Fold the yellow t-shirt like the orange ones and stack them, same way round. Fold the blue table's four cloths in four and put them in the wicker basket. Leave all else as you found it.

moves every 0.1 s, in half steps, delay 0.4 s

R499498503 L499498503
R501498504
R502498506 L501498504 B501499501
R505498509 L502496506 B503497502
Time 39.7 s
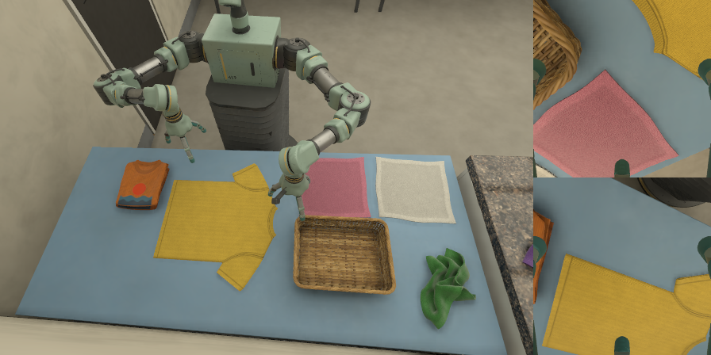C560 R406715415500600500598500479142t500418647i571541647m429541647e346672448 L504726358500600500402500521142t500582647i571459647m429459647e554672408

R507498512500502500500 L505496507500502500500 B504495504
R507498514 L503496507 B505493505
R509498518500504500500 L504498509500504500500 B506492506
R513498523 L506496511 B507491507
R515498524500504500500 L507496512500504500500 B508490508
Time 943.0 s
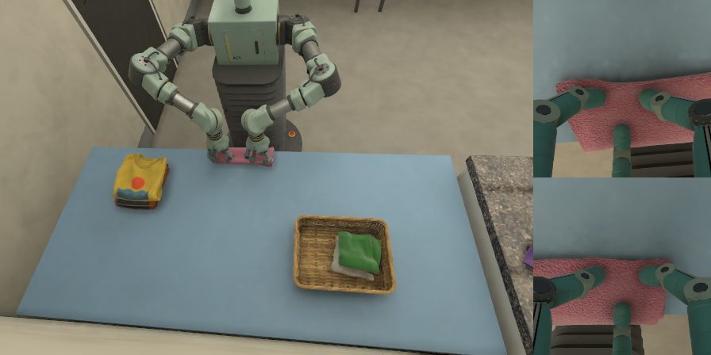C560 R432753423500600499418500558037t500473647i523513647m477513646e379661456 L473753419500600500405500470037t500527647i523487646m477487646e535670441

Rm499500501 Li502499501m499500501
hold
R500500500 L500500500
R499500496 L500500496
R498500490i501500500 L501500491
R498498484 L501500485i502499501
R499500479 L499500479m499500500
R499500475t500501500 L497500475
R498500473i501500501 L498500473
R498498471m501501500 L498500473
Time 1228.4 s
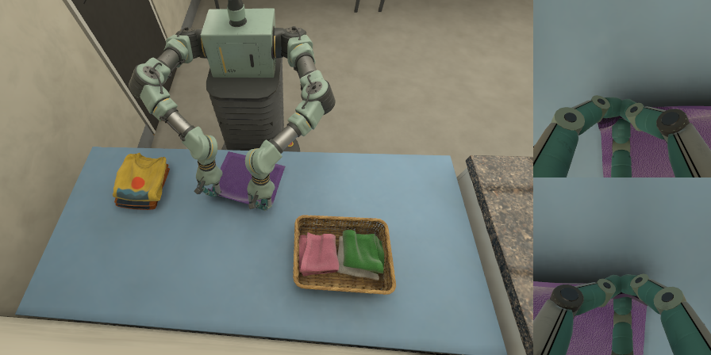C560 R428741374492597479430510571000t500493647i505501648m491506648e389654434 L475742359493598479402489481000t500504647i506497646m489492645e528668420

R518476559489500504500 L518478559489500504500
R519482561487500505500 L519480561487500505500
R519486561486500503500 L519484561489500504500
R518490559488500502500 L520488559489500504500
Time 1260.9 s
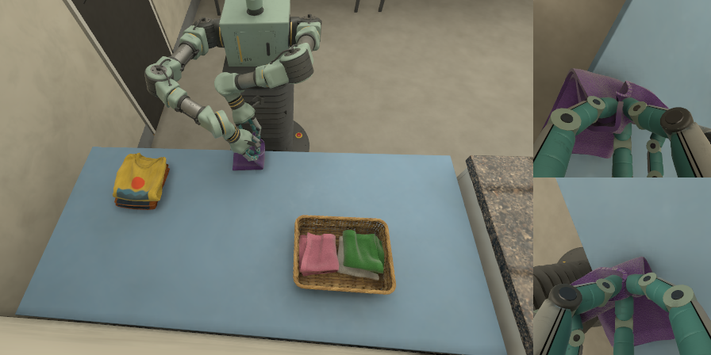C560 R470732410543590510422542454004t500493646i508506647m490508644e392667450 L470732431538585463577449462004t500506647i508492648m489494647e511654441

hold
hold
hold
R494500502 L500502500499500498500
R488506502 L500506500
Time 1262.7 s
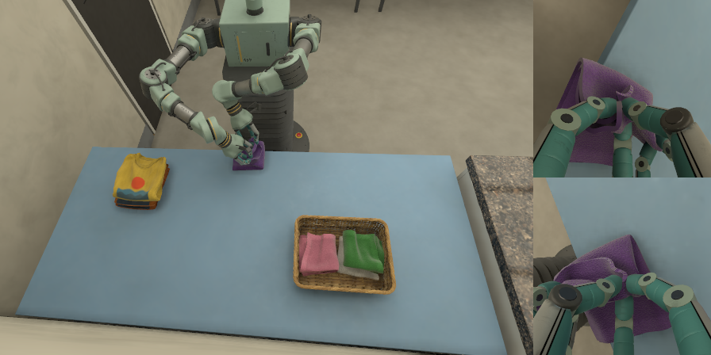C560 R461740411544589509423543454004t500493646i508506647m490508644e385672452 L468740431540584463576447462004t500506647i508492648m489494647e507659440

hold
R497504503 L497504503
R493510505499500498500 L491510504
R487518505499500496500 L483518506499500498500m537520465
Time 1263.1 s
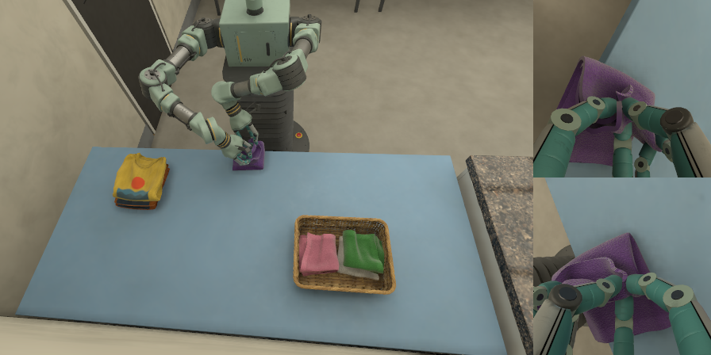C560 R461740411544589509423543454004t500493646i508506647m490508644e384673453 L467740430540584463576447462004t500506647i508492648m489494647e505660440

R484522504 L479522506
R482524504 L475524507
R482524504501500497500 L475526507
R482522504 L477522507500502500500
R486516503 L481518505
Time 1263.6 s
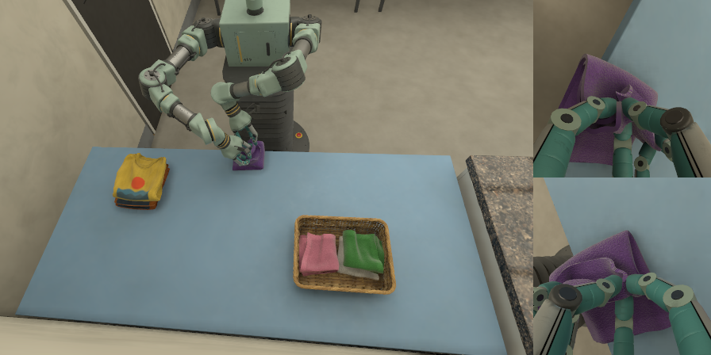C560 R460742412545589509423544454004t500493646i508506647m490508644e383674453 L466741431540584463576447462004t500506647i508492648m489494647e504661441

R491508504
R497504503
hold
hold
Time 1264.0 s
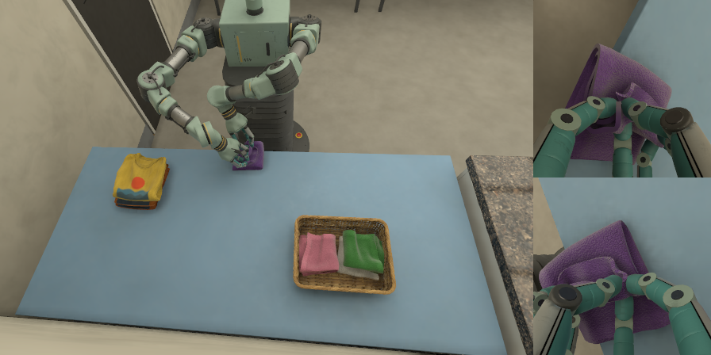C560 R457746412547588509424545454004t500493646i508506647m490508644e380677454 L462746431541583463575446462004t500506647i508492648m489494647e499665441

hold
R503502501 L501502502
R503504501 L501504502
R503508501 L501506502
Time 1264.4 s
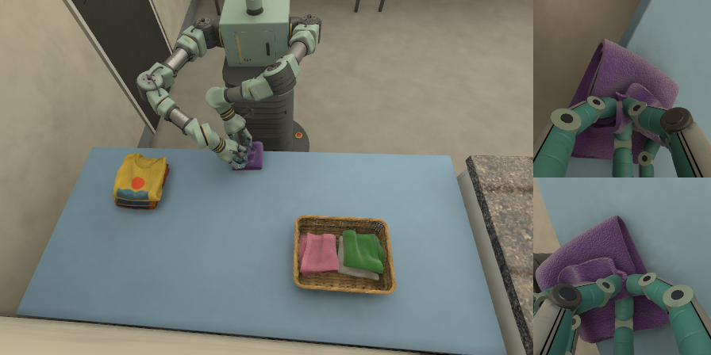C560 R455747412547588509424546454004t500493646i508506647m490508644e379678454 L460747432541583463575446462004t500506647i508492648m489494647e497666442

R501510504 L503506501
R501510504 L503508501
R501510504 L503508503
hold
hold
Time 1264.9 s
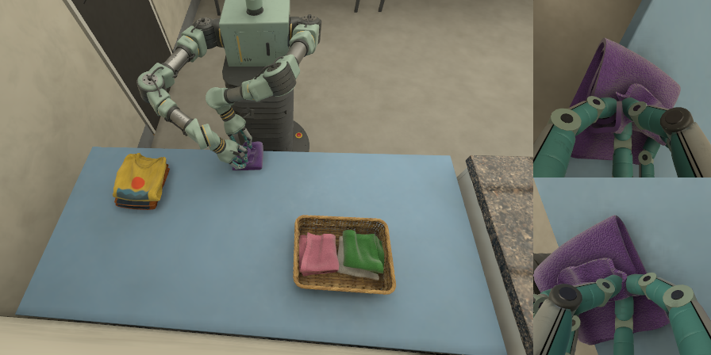C560 R456748412547588510424546454004t500493646i508506647m490508644e379679454 L460748432541583463575446462004t500506647i508492648m489495647e497667442

hold
hold
hold
R503500501
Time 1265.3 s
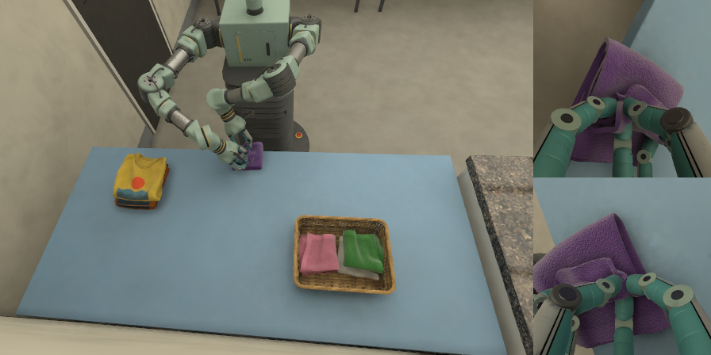C560 R455750412547588510424546454004t500493646i508506647m490508644e379680454 L460749432541583463575446462004t500507647i508492648m489495647e497668442

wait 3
R501502502
hold
hold
R501500497 L500500496
R502500493 L501500491
R501500485 L500500483
R500500477 L502500476
R500500470 L501500470
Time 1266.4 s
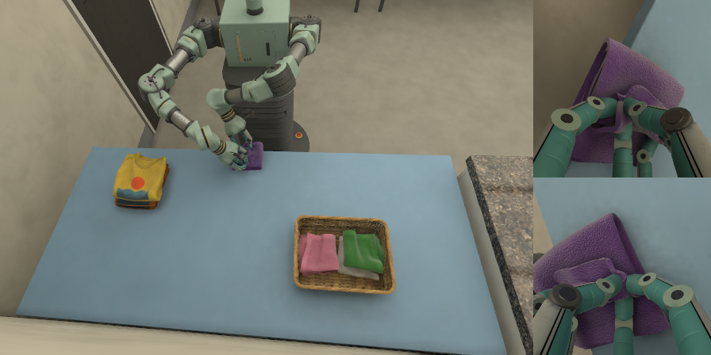C560 R455750412547588510424546454004t500493646i508506647m490508644e380680454 L460749432541583463575446462004t500507647i508492648m489495647e497668442

R500500470 L501502470
R500500470 L500502470
R500498470 L500502470
R499498468 L499502468
